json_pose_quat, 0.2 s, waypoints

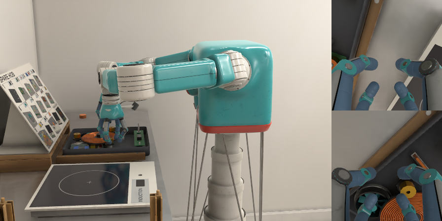R 489 -132 888, -1 1 -100, -15 99 1, 43, tips 0 -28 123, 28 0 123, 0 28 123, -28 0 123. L 425 180 901, -1 0 -100, -96 28 0, 36, tips 0 25 123, 25 0 123, 0 -25 123, -24 0 123. Base. Camera 214 1383 1296, 2 -97 -24, -100 -2 0
{"right": {"position": [0.489, -0.132, 0.888], "rotation": [0.003, 0.077, -0.997, -0.004], "gripper": 0.043, "thumb": [0.000, -0.028, 0.123], "index": [0.028, 0.000, 0.123], "middle": [0.000, 0.028, 0.123], "ring": [-0.028, 0.000, 0.123]}, "left": {"position": [0.425, 0.180, 0.901], "rotation": [0.003, 0.599, -0.801, -0.001], "gripper": 0.036, "thumb": [0.000, 0.025, 0.123], "index": [0.025, 0.000, 0.123], "middle": [0.000, -0.025, 0.123], "ring": [-0.024, 0.000, 0.123]}, "base": [0.000, 0.000, 0.000]}

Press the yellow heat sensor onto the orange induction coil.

{"right": {"position": [0.502, -0.179, 0.888], "rotation": [0.003, 0.074, -0.997, -0.004], "ring": [-0.027, 0.000, 0.123]}, "left": {"position": [0.424, 0.179, 0.901], "thumb": [0.000, 0.024, 0.123], "ring": [-0.025, 0.000, 0.123]}, "base": [0.000, 0.000, 0.001]}
